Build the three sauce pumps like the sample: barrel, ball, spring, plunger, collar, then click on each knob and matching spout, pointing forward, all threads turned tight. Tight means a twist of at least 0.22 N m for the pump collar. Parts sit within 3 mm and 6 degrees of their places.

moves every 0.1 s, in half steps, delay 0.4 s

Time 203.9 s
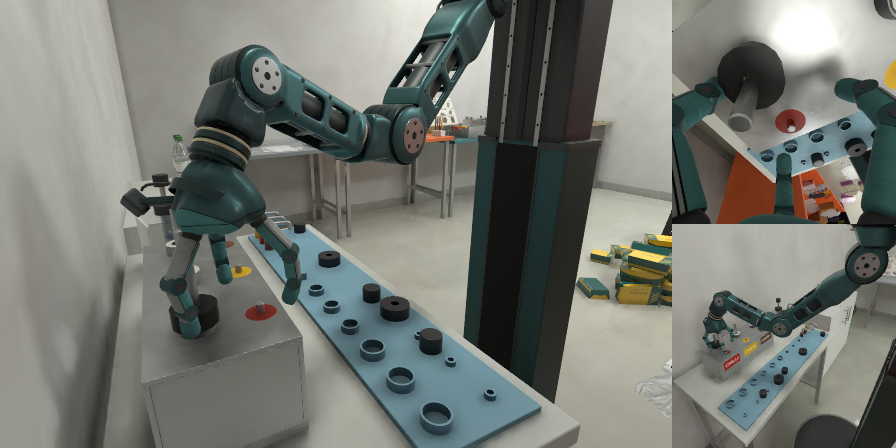C519 R467554350504600506555493583110t500432652i553530653m447531652e520514405

R542500528500496500500t500508501
R553500509501490498500
R555500482501486498500t500505500
R549500460501482498500t500499500
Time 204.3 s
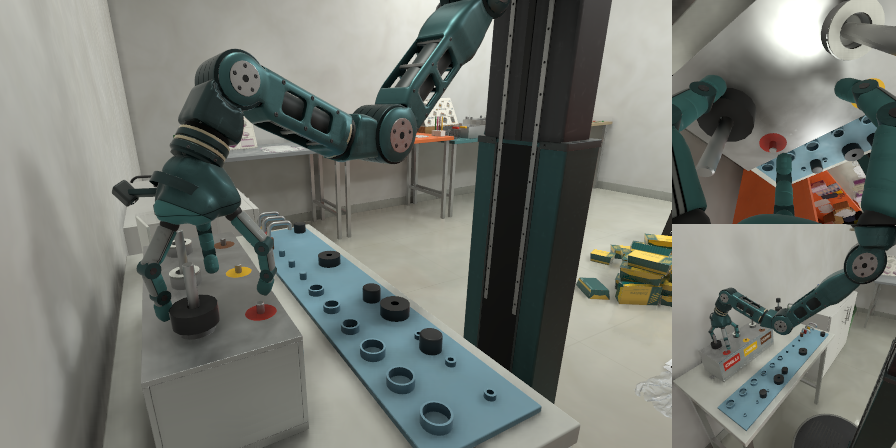C519 R463554360503600505562494578109t500434652i553530653m447531652e521518411

R527500444500484500500t500496500
R500500442t500493500
R473500450t500491500
R454500464500502500500t500490499
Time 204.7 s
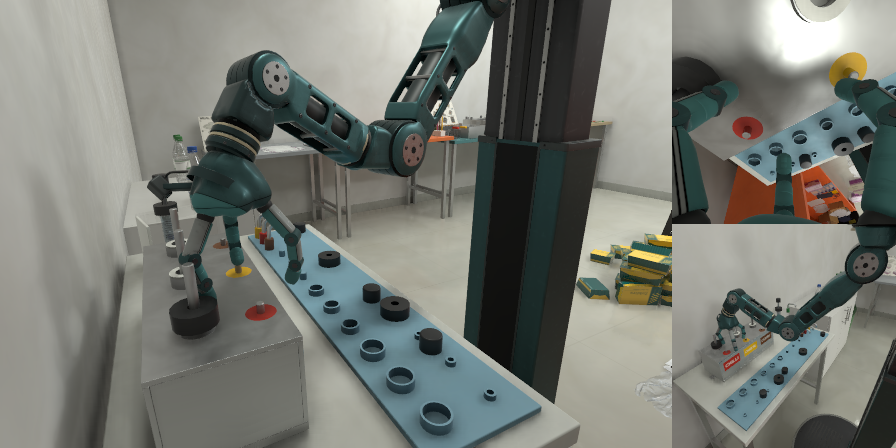C519 R472554362503600505558494581101t500446653i553530653m447531652e526522412

R443498487499510502500t500490499
R436498512499516502500t500493499
R448498537499516502500
R467498549499514502500t500504501
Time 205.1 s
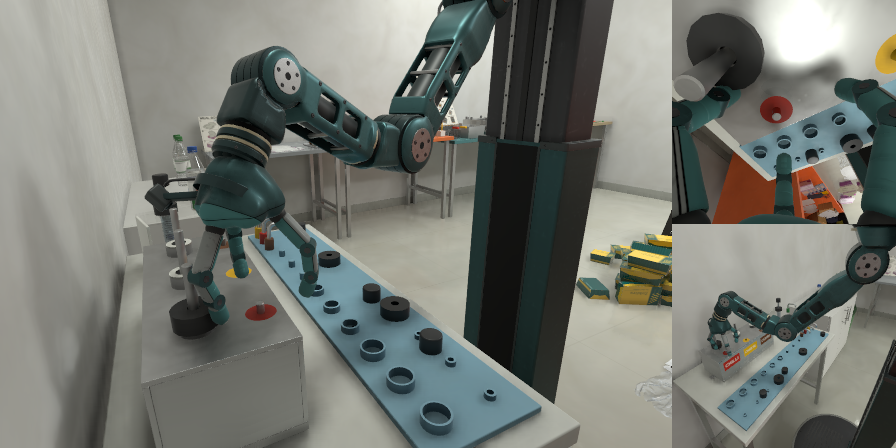C519 R473554351504600505552493585103t500444653i553530653m447531652e523517406

R480498542499510502500t500506501
R486498522t500507501
R491498505500502500500
hold
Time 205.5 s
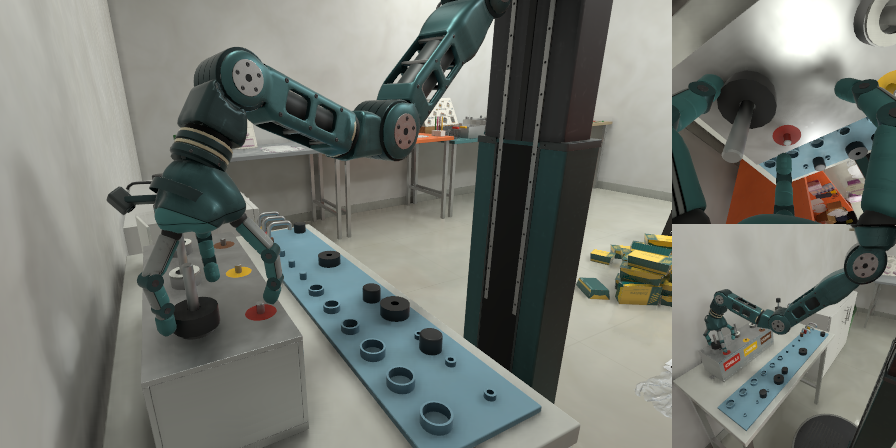C519 R462555354504600505559494580111t500431651i553530653m447531652e519514408

R498500499
hold
hold
hold
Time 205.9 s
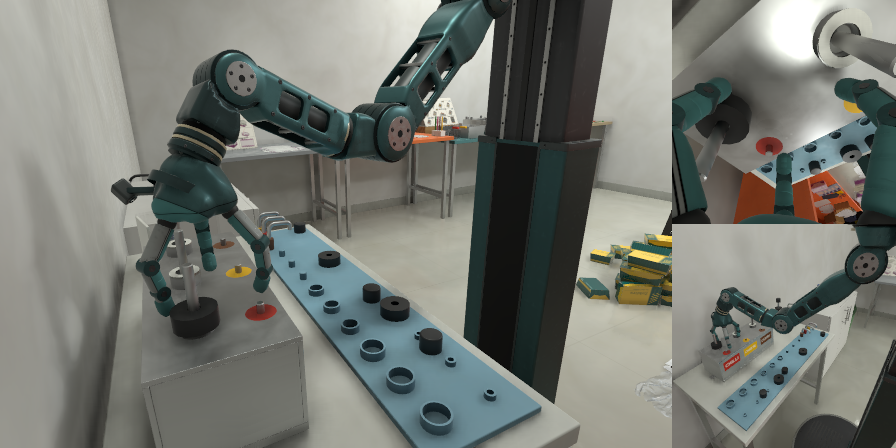C519 R460554358504600505562494578106t500438652i553530653m447531652e518515409

R502500464500494500500
R509500432500490500500
R535500437500486500500
R559500468500486500500
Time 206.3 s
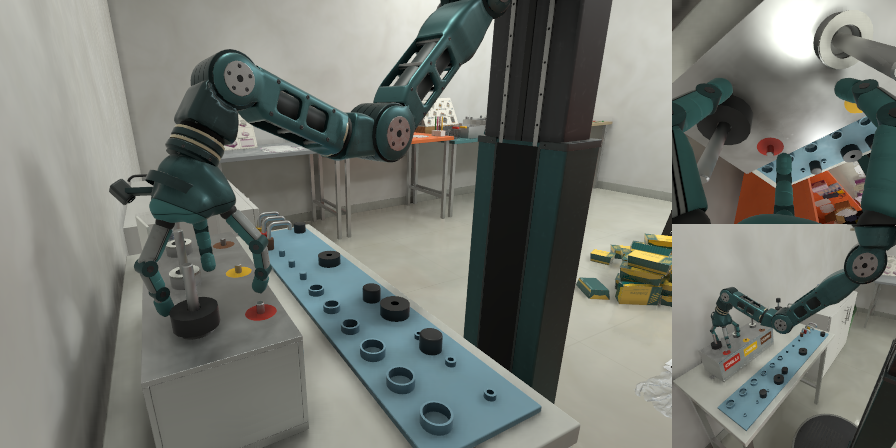C519 R460554358504600505562494578106t500438652i553530653m447531652e518515409

R544500499
R506498516500500500500
R473500523500508500500
R461502527500512500500
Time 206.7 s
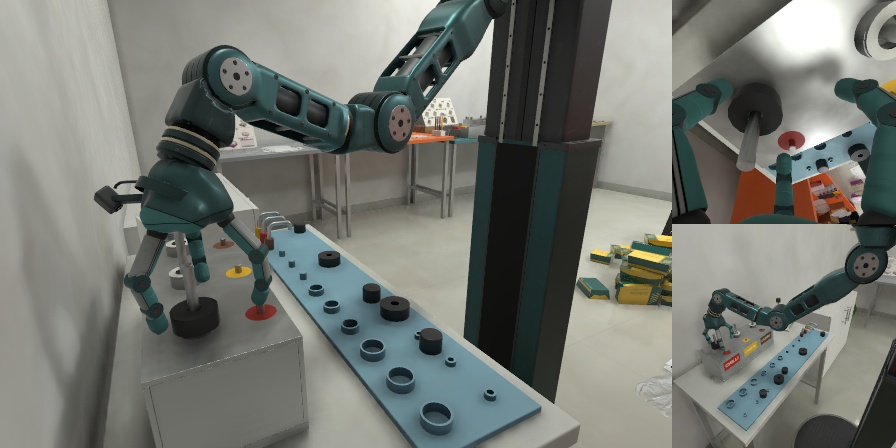C519 R464555348504600505556493582106t500438652i553530653m447531652e520513404

R467500538500514500500t500506500
R479500545500512500500t500507501
R485500541t500508501
R489498521t500509501
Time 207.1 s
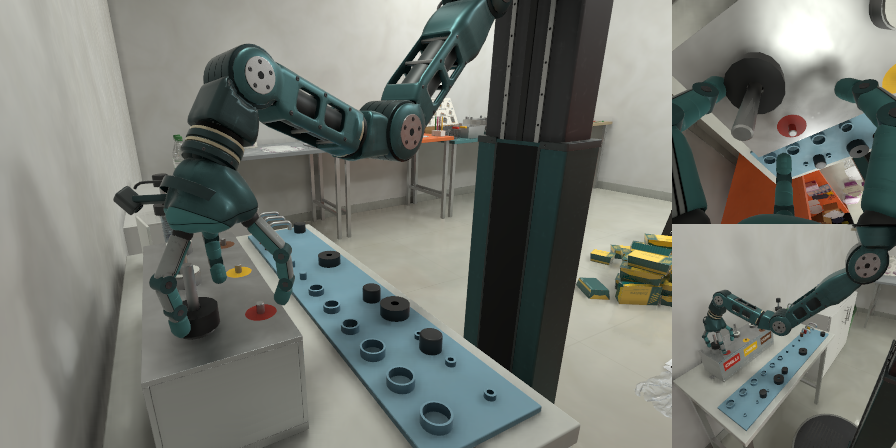C519 R466554350503600505557494582110t500433652i553530653m447531652e519513406

R495500476500496500500t500507500
R504500439500492500500t500500499
R534500440502488501500t500497500
R560500464500486500500t500496500
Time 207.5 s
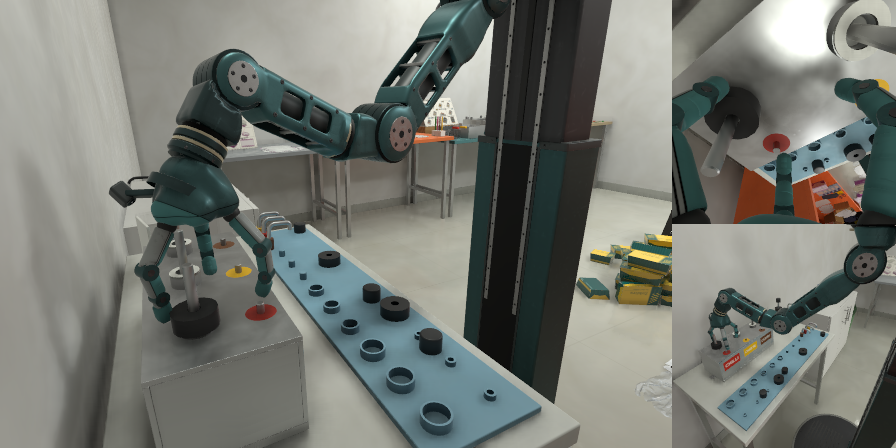C519 R461554358503600504562494578106t500439653i553530653m447531652e518515409

R543500496t500498500
R506498516500500500500
R475498524500506500500
R462500528501510498500
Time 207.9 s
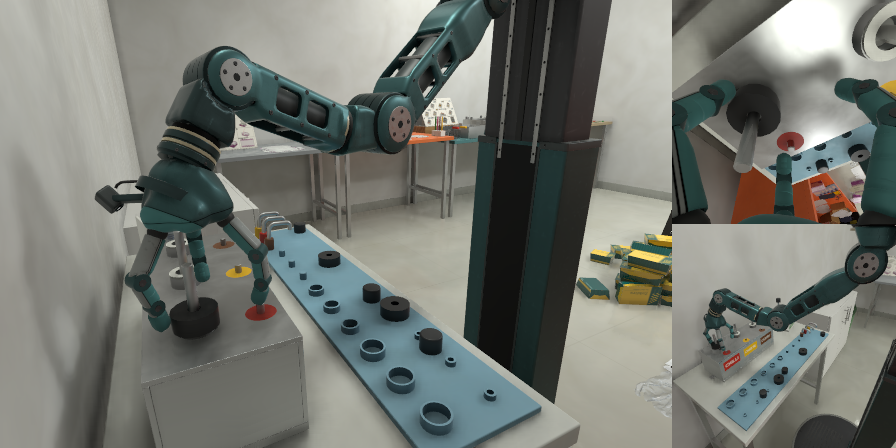C519 R464554348503600505557494582105t500440653i553530653m447531652e520513404

R465502537501514498500t500506501
R477502545500512500500t500508501
R485502541502508501500t500508501
R488500523t500508500
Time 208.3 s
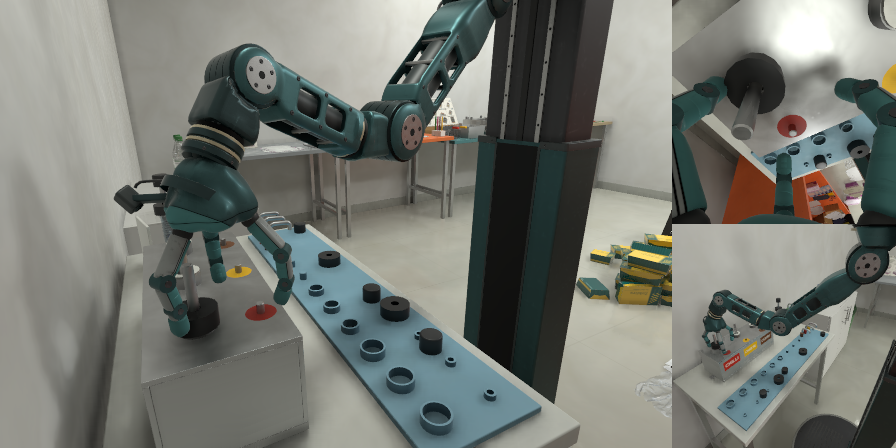C519 R466554350503600505556495582110t500433652i553530653m447531652e520513406

R494500478501498498500t500507500
R505500437500492500500t500500499
R534500438500486500500t500497500
R560500466500484500500t500497500
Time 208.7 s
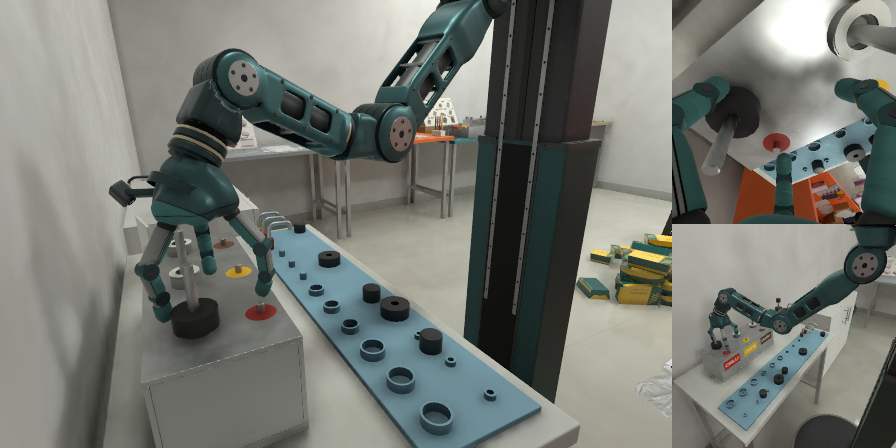C519 R461554357503600505562494578106t500439653i553530653m447531652e518515409

R542500498
R507498514500500500500
R475498524500508500500
R460500529500512500500
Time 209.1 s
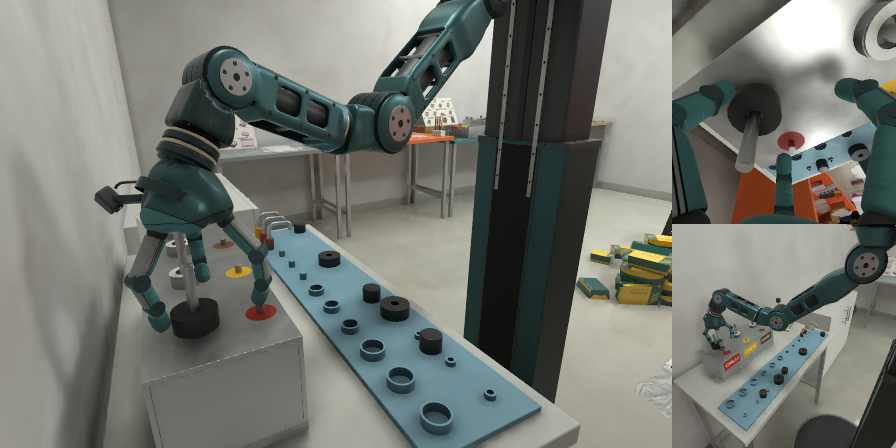C519 R464554348504600505557493582105t500440652i553530653m447531652e520513404

R465502537500514500500t500505501
R479500545500512500500t500508501
R488500540t500508501
R489500521t500509500
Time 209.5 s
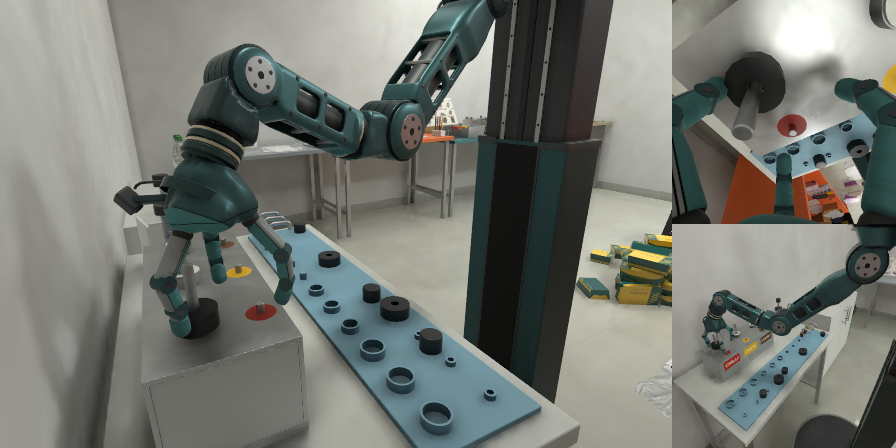C519 R466554350503600505556494582110t500433652i553530653m447531652e520513406

R493502475503498499500t500507500
R502500438500492500500t500502500
R534500440500486500500t500498500
R560500466500486500500t500497500
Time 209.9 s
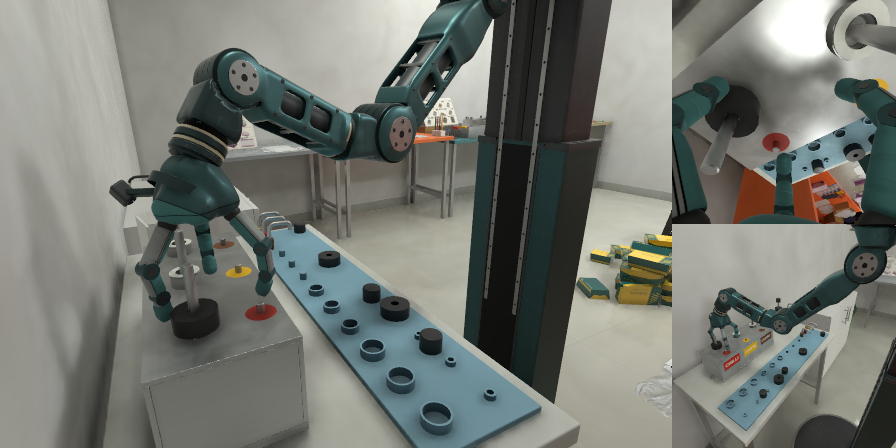C519 R461554358503600504562494579106t500439653i553530653m447531652e518515409

R545498497t500497500
R507498514500500500500
R475500524500506500500
R460502529500510500500
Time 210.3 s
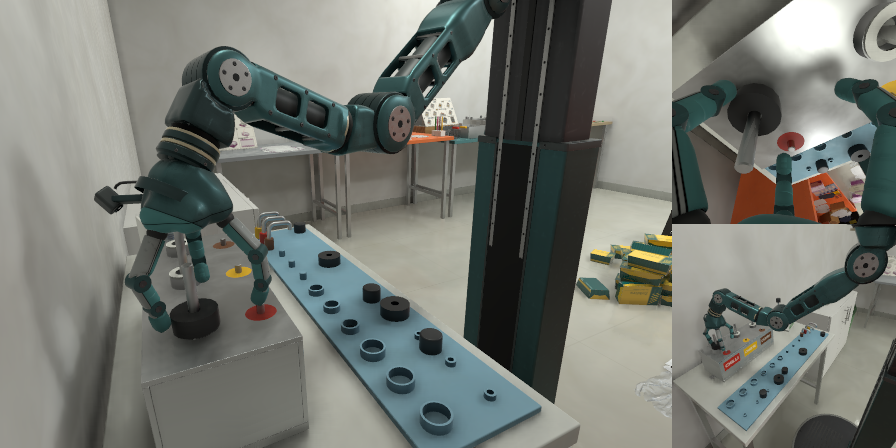C519 R464555348504600505556494582105t500440653i553530653m447531652e520513404

R465502537500514500500t500505500
R479500545500512500500t500507500
R486500540501508498500t500508501
R489500521t500508501
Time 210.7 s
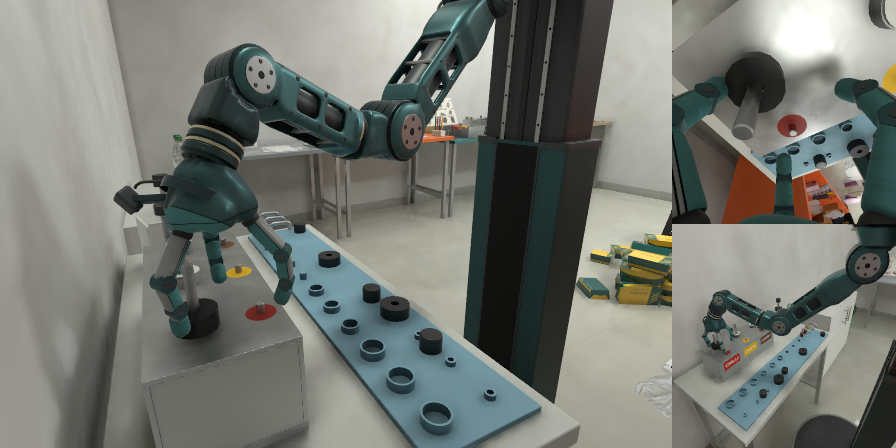C519 R466554350503600505556494582110t500433652i553530653m447531652e520513406

R493500475502496501500
R502500438502490501500t500500499
R534500438500486500500t500497500
R560500466500486500500t500497500
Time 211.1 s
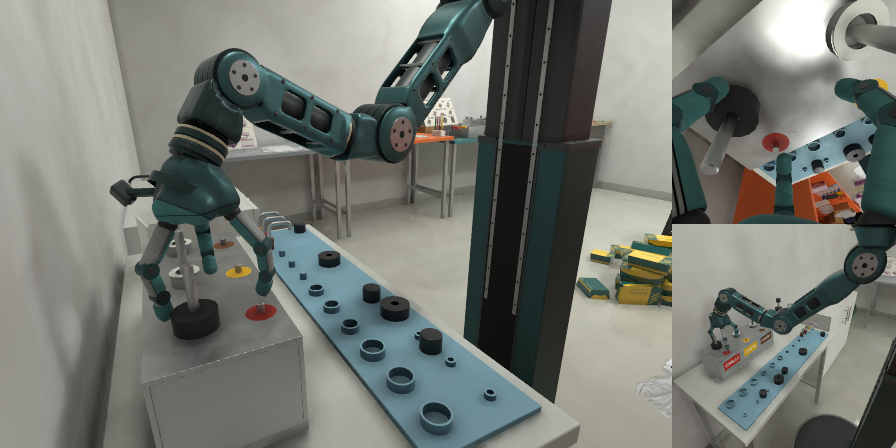C519 R461554358504600504562494578106t500439653i553530653m447531652e518515409

R544500499
R505498515500500500500
R473500523498508499500
R461502527500512500500t500502500
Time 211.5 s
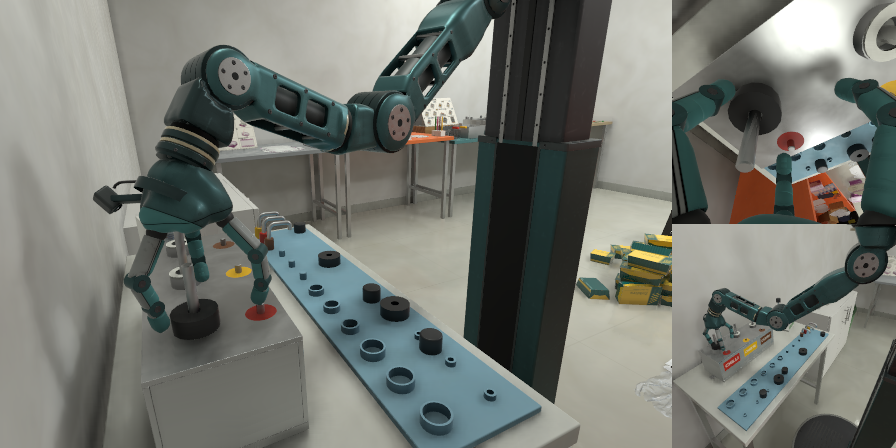C519 R465555348504600505556493582105t500439653i553530653m447531652e520513404

R467502538500514500500t500505500
R479502545503512499500t500507500
R485500541503508499500
R488500528t500509501
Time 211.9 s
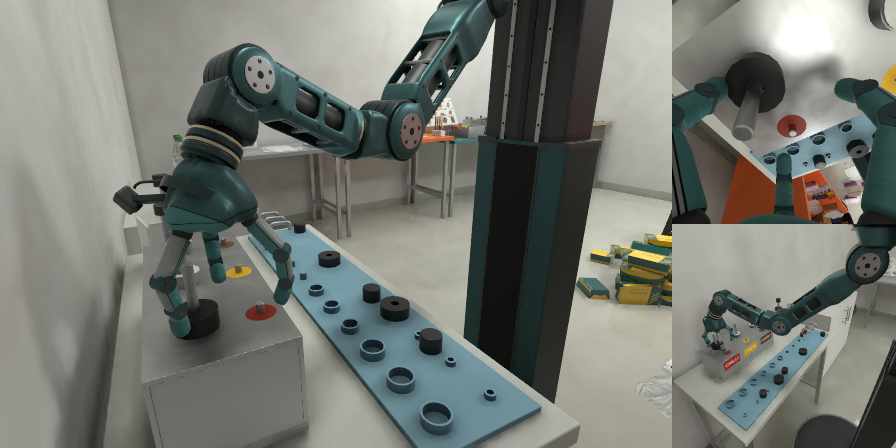C519 R466554350503600504557495582109t500434652i553530653m447531652e520513406

R492502514500502500500
Rt500501500
R498500499t500497500
hold
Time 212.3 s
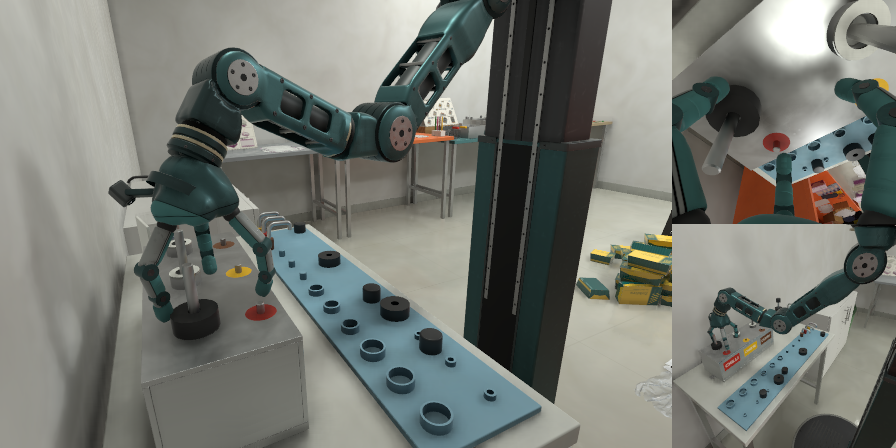C519 R461554357504600505562494578106t500438652i553530653m447531652e518515409

hold
hold
R502500464500494500500
R509500432500490500500
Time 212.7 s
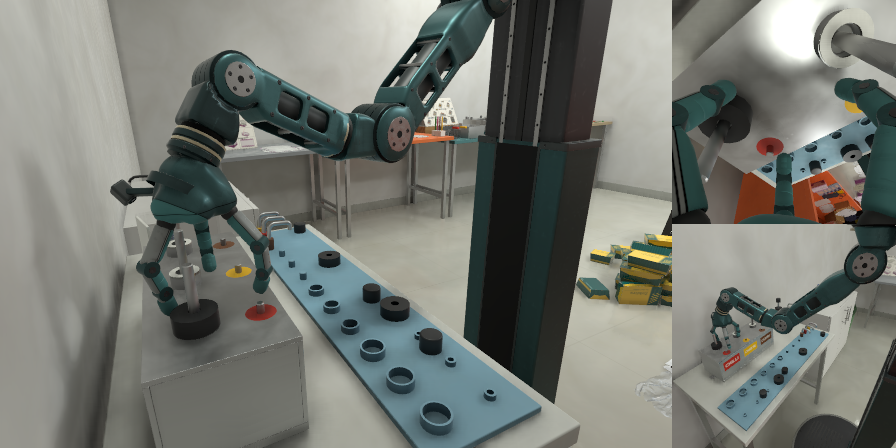C519 R460554358504600505562494578105t500440653i553530653m447531652e518515409

R535500437500486500500
R557500467500486500500
R542500498
R506498516500500500500
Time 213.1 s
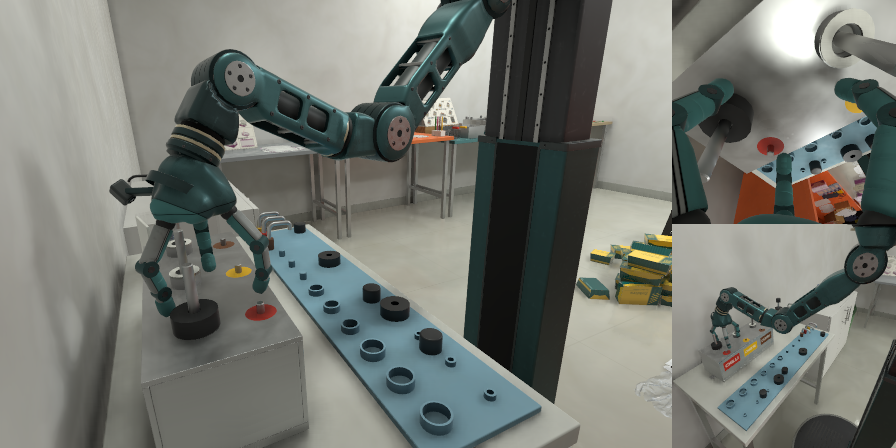C519 R460554354504600505560494580106t500439653i553530653m447531652e517511405

R475500524500508500500
R462502528500512500500
R461502540500514500500
R474500547500512500500t500506500
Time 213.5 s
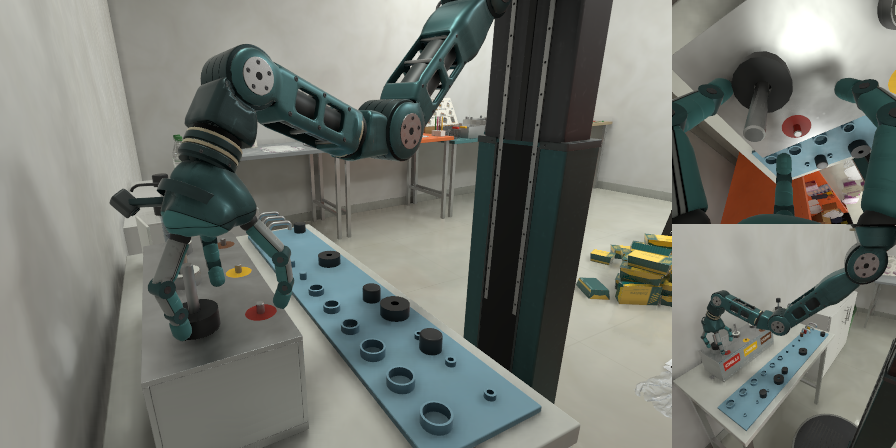C519 R468554348503600505554494584106t500439653i553530653m447531652e521514405

R484502543503510499500t500507500
R489500521502504501500t500508500
R496500474500496500500t500505500
R505500437500490500500t500500501
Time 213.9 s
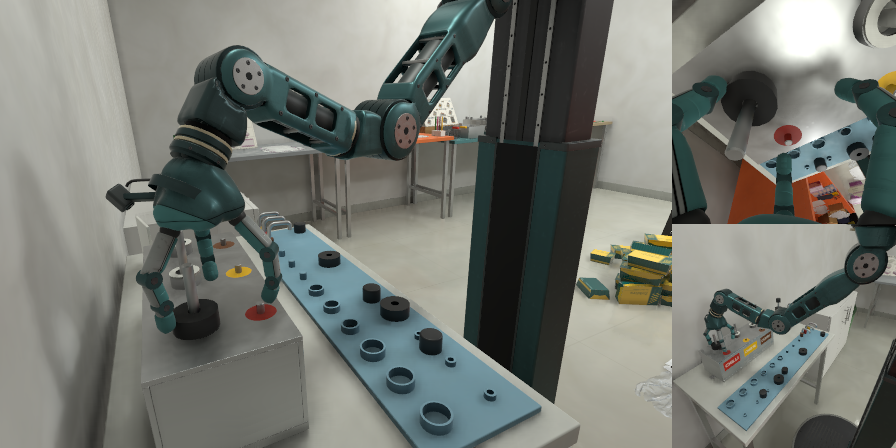C519 R462554353503600504560495580110t500433652i553530653m447531652e519514408

R534500438500488500500t500497500
R557500467500486500500t500497500
R542500498
R506498516500500500500
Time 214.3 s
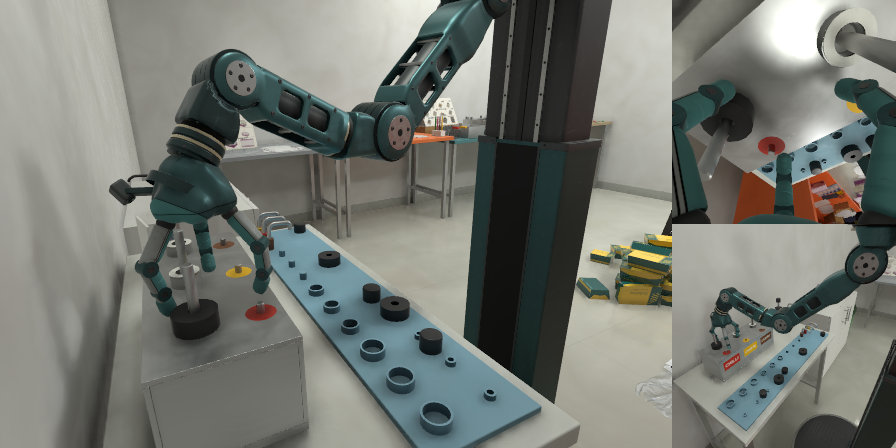C519 R460554354503600505560494579104t500442652i553530653m447531652e517511406

R476498522500508500500
R462500528500512500500t500502500
R464502539502514501500
R476502546501512498500t500507501
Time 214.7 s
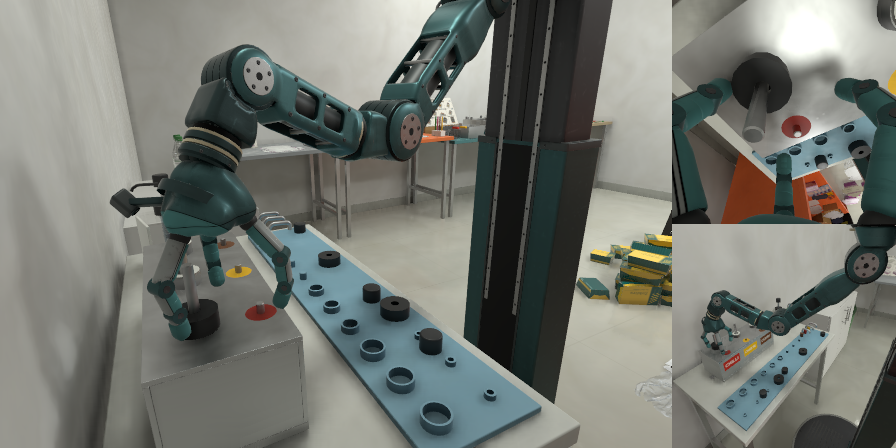C519 R468554348503600505554494584106t500439652i553530653m447531652e521514404

R482502542501508498500t500508501
R488500528t500509501
R494500510
Rt500499500
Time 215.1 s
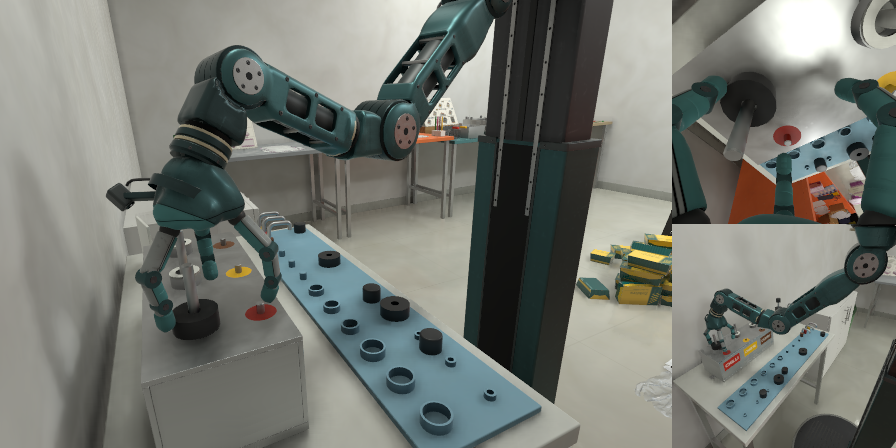C519 R462554353503600505560494580110t500433652i553530653m447531652e519514408

hold
Rt500497500
R498498499t500501500i498499500m503498501
R489498480t500504500i496498500m505497501
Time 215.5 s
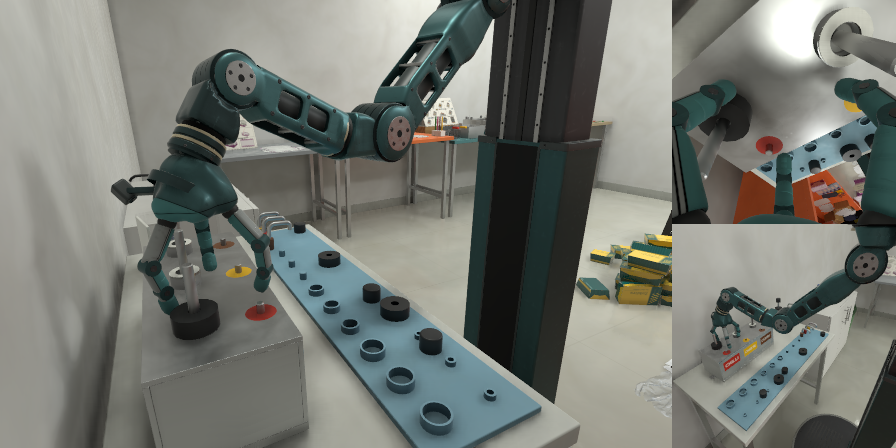C519 R460554358504600505562494578104t500442653i553530653m447531652e518515409

R483500458499496502500m505497500
R489498448497488503500t500503500i496498500m504498500
R501498451494480504500i496498500m504498500
R508496456493478506500t500501500i496498500m504498500
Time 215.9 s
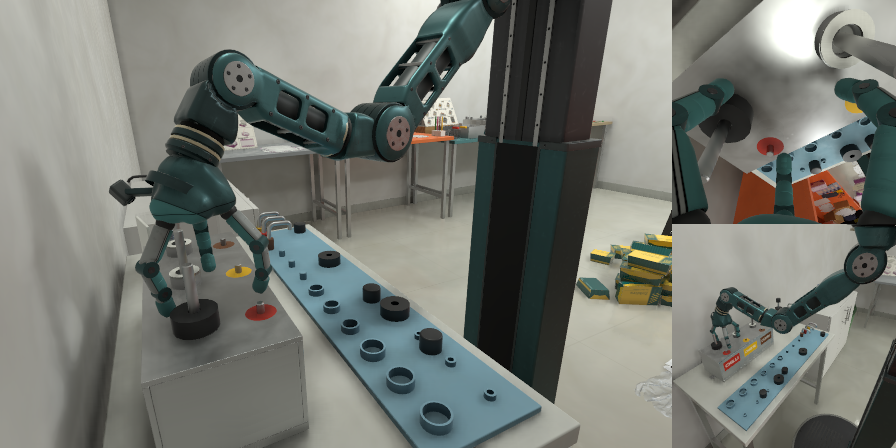C519 R460554358504600505562494578103t500440653i552530653m448530652e517513408

R511496459493476506500t500502500i496498500m504498500
R509498473495472502500t500503500i496498500m504498500
R502500490497468501500t500504500i496498500m504498500
R497502501498468499500t500504500i496498500m504498500
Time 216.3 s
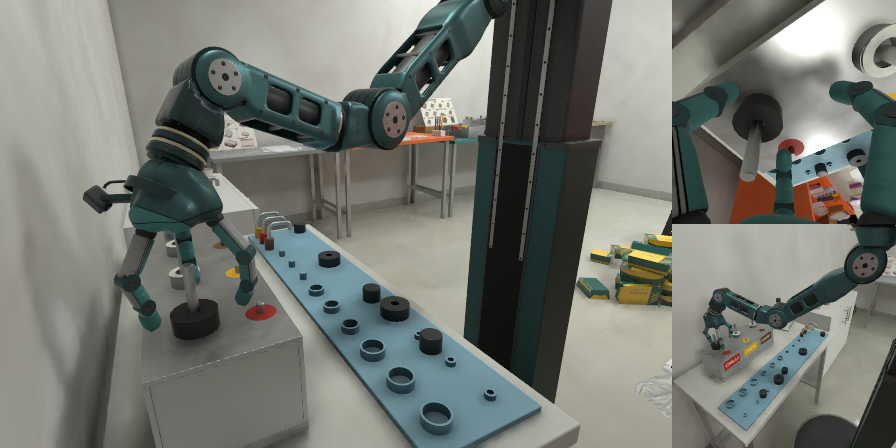C519 R458554348502600503554497584093t500444653i547527653m453527653e516508404

R499502502500466500500t500505500i496497500m504497500
R500502500500466500500t500505500i496497500m504497500
R500500500500466500500t500505500i496497500m504497500
R500500500500466500500t500505500i495497500m505497500
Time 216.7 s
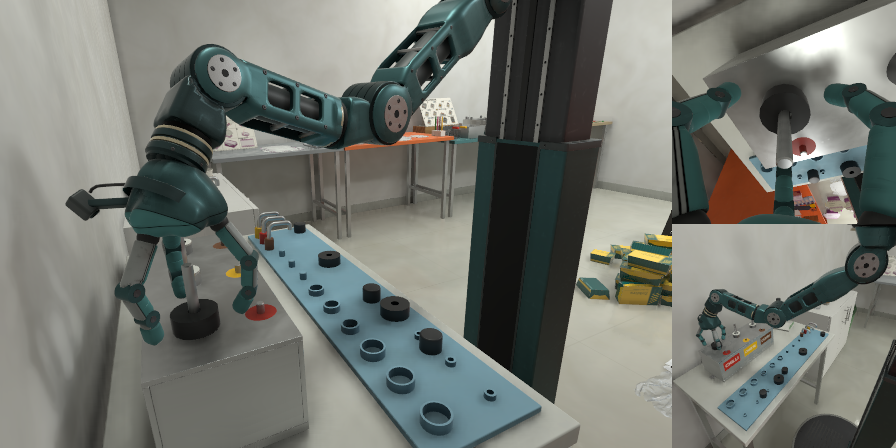C519 R459554343500600500536500593084t500448653i543525653m458524653e514506403

R500502500500466500500t500505500i495497500m505497500
R500502500500466500500t500505500i495497500m505497500
R500502500498468499500t500506500i495497500m505497500
R502508501499480497500t500506500i495497500m505497500
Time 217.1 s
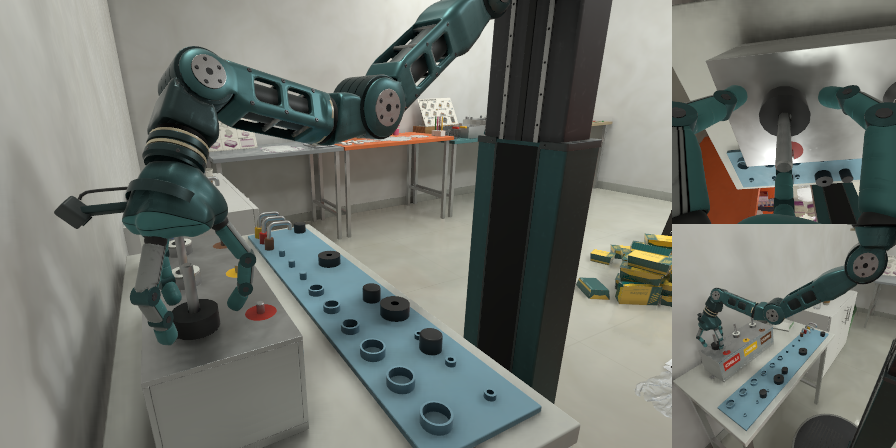C519 R459554343500600500513500599072t500454653i538522653m462522653e512503403

R499514502t500506500i495497500m505497500
R499510502t500506500i495497500m505497500
Rt500506500i495497500m502499500
Rt500506500i495497500m500500499
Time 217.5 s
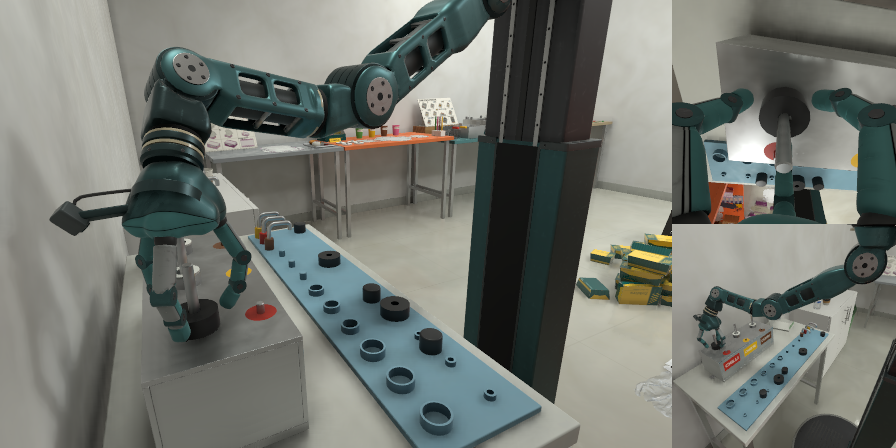C519 R459555343500600500489500599059t500461653i532519653m468518653e509500402

R500502500t500504499i495497498m506497498
Rt500511496i486492494m516491494
Rt500517493i478487489m524486490
R500500500502502501500t500519492i476486488m525485488
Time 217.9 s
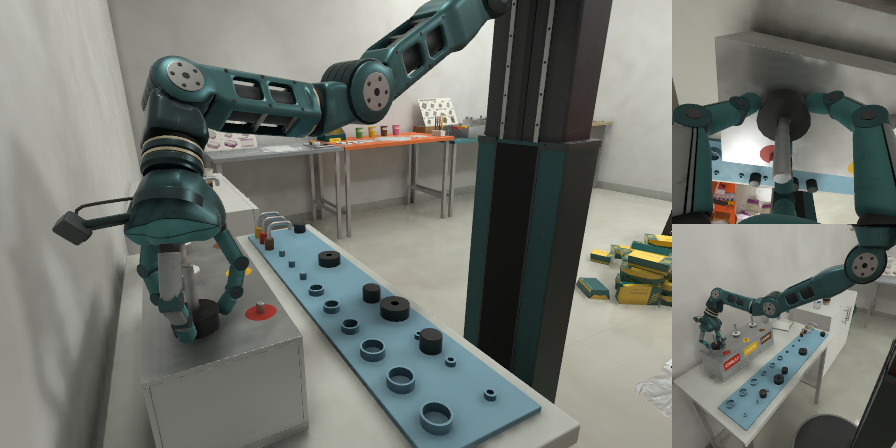C519 R459556343500600500488500599049t500467653i528516653m471517653e509499402

R500500500502518501500
R500500500500538500500
R500500500499548502500
R501500498499548502500m524486489
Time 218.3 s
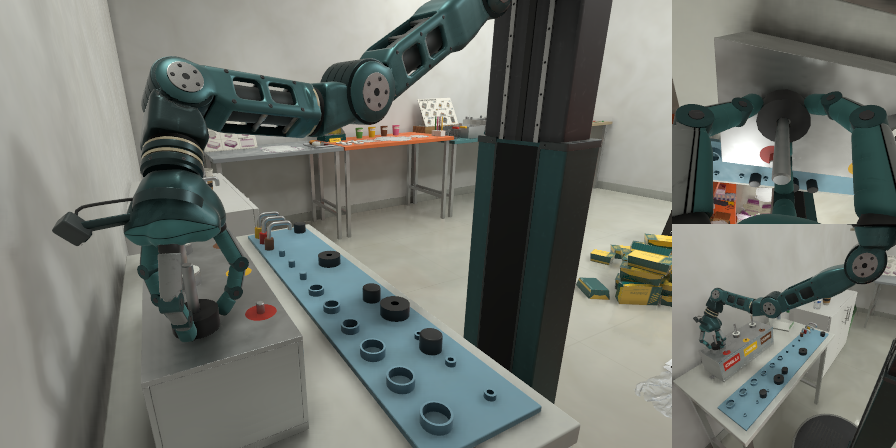C519 R459556343500600500489500599045t500469652i526515652m473516652e509499402

R501500498500538500500
R500500500500492500500
hold
hold
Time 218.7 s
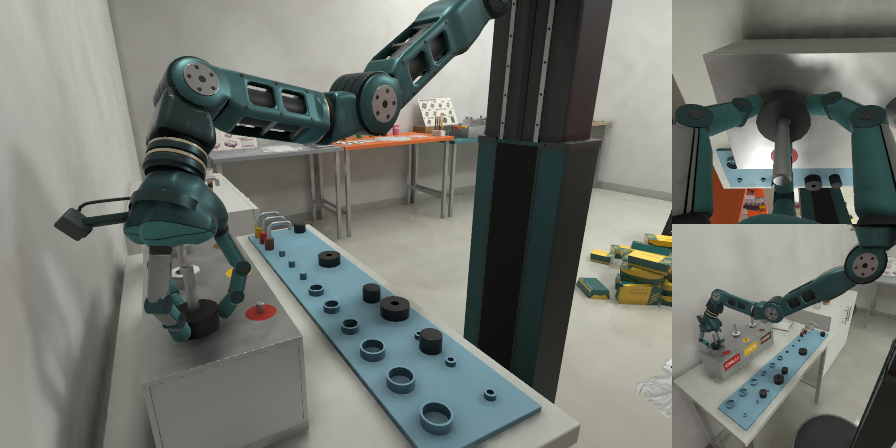C519 R459556344500600500517500599045t500469652i526515652m473516652e513505403

hold
hold
Rt500513495i483491493m518490493
Rt500504499i495497499m505497499
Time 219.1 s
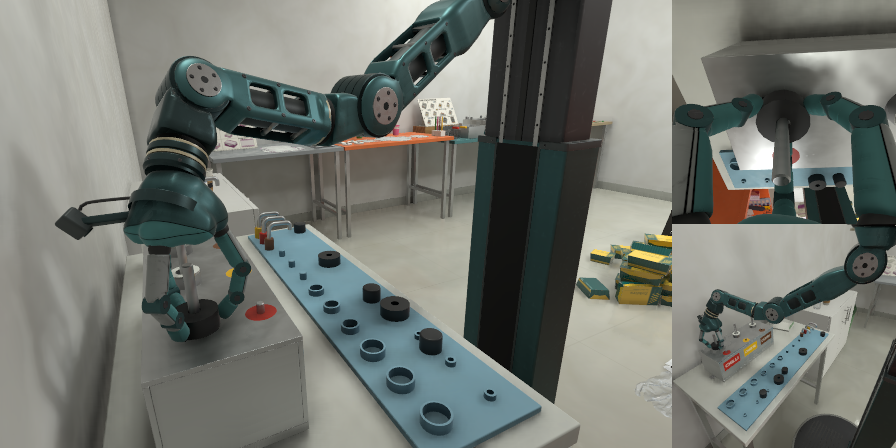C519 R459556344500600500513500599045t500469652i526515652m473516652e512504403

Rt500499500i501500500m499500500
Rt500499500i501501500
Rt500499500i501501500m499501500
Rt500498500i501501500m498501500
Rt500494500i506504500m495503500
Rt500493500i507504500m494504500
hold
Rm498501500
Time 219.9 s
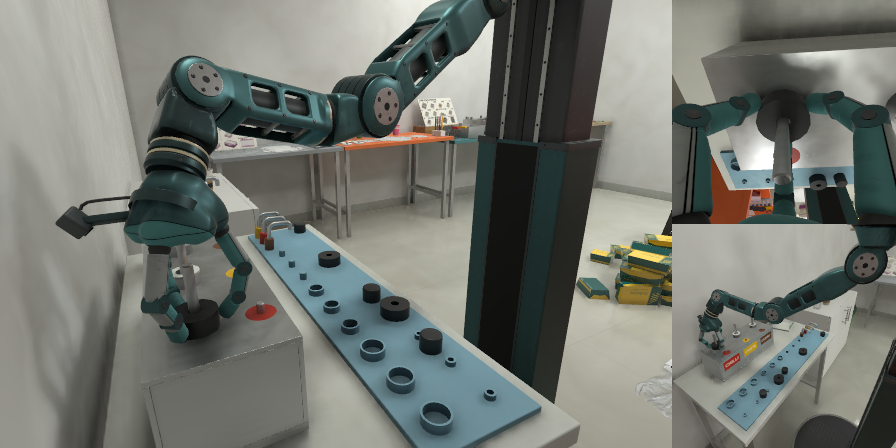C519 R459556344500600500513500599051t500466652i528516653m470517653e512504403

hold
hold
R500468500500498500500t500497500i503502500m497501500
R502436501500494500500t500496500i504502500m497502500
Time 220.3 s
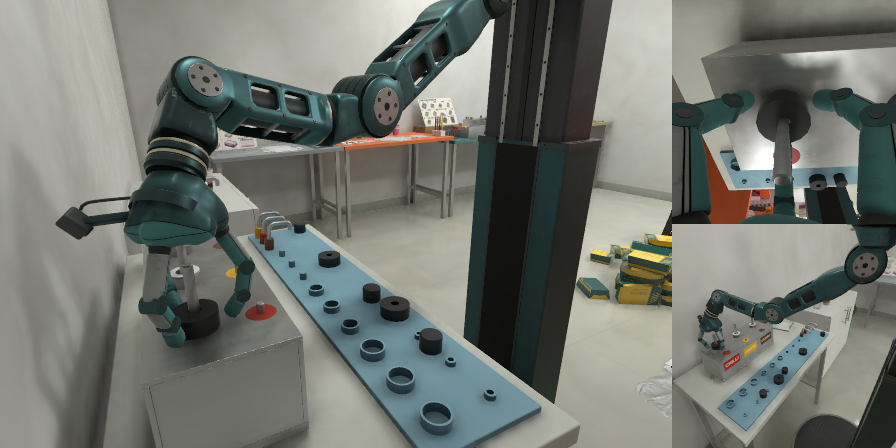C519 R459557344500600500513500599065t500459653i535520653m465520653e512504403

R505408504500492500500
R514408512500492500500
R530432526500492500500
R550470542501492498500
R568510556501492498500
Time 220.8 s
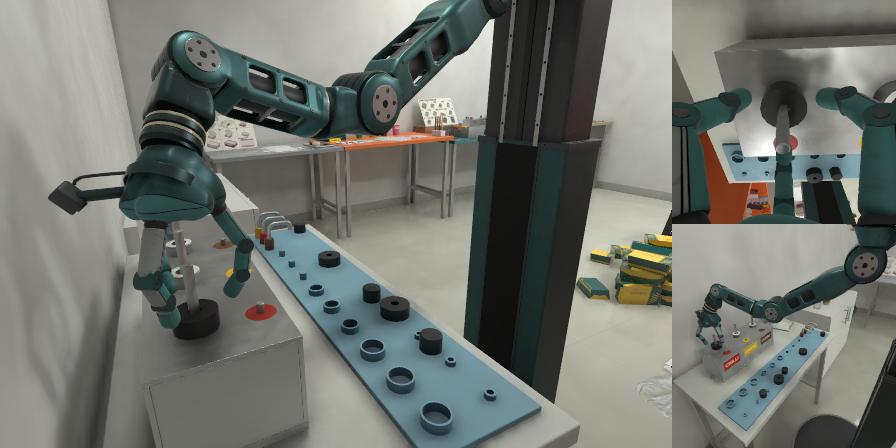C519 R460548344500600500511500599071t500456652i538522653m463522653e512503403

R577536565501490498500
R584552570503488499500
R584554570503488499500
R584556570501490498500
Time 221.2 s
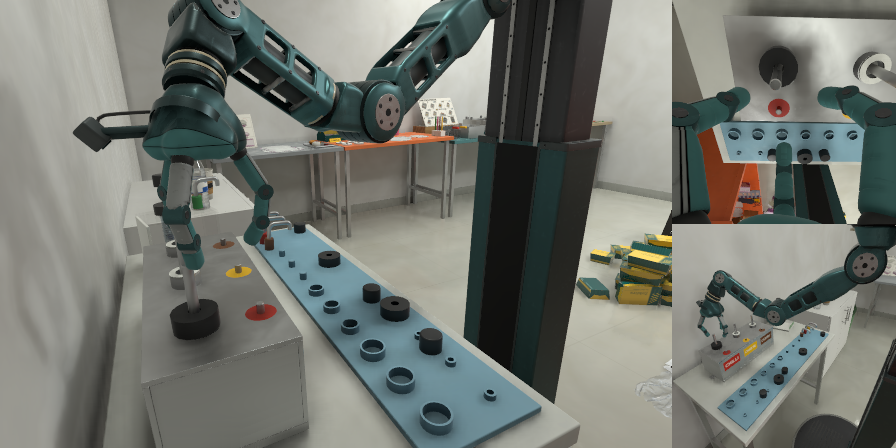C519 R469537351499600499504501600072t500455652i539522653m462522653e515510407

R584556570501490498500
R583556571501490498500
R582556569501490498500
R580558568501490498500
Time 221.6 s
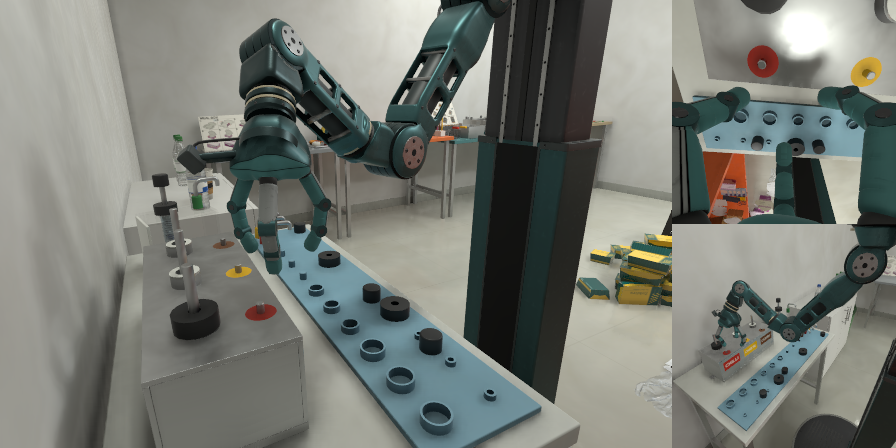C519 R486548365499600499496500600072t500455652i539522653m462522653e528526418

R579564565503488499500
R574568561503488499500
R571570558501490498500
R562564554500492500500
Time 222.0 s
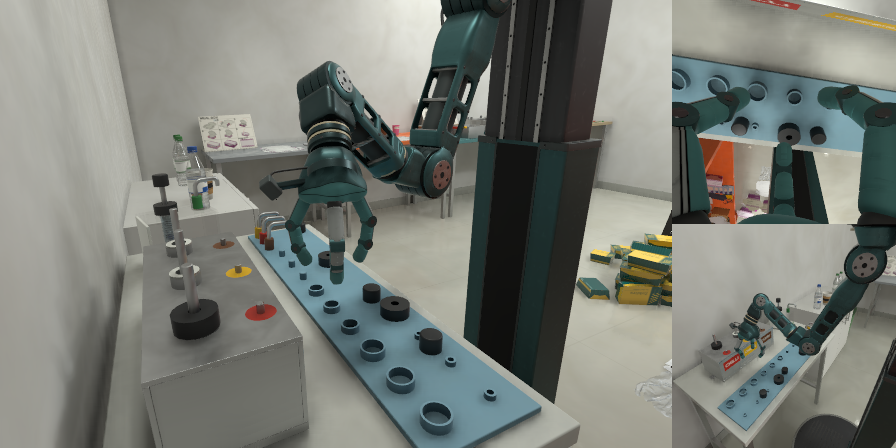C519 R503559380499600499489501599072t500455652i539522653m462522653e545537432

R552554546500492500500
R538542533500494500500
R528530522500496500500
R514516512
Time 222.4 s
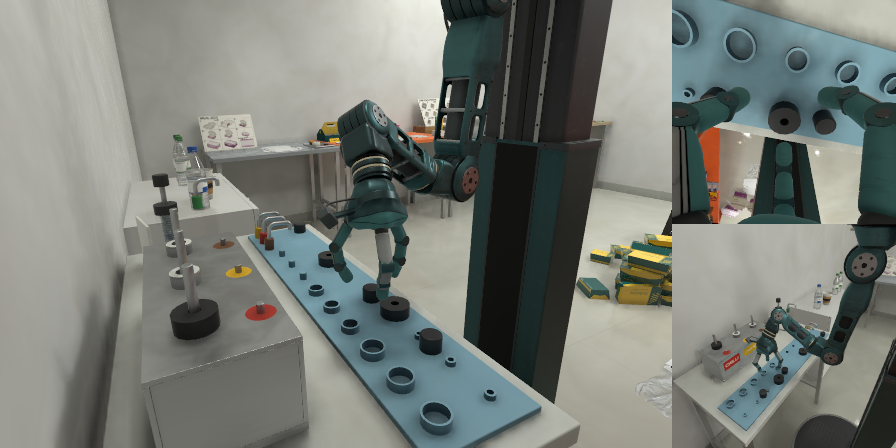C519 R517573392500600500482500598072t500455652i539522653m462522653e562542446

hold
hold
hold
R503516499501500498500t500505500i495497500m505497500
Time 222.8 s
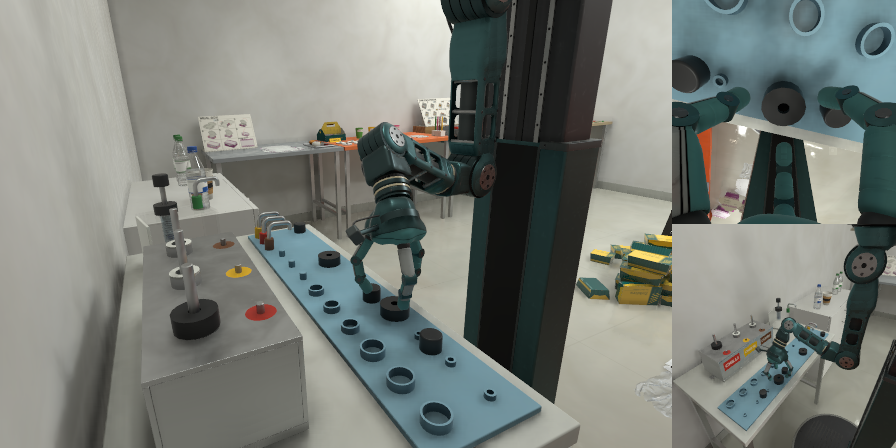C519 R523579397499600500478500598072t500455652i539522653m462522653e571542452

R503532499
R503538499t500505500i495497500
R500532500t500505500i495497500m505497500
R500518500t500505500i495497500m505497500
Rt500505500i495497500m505497500
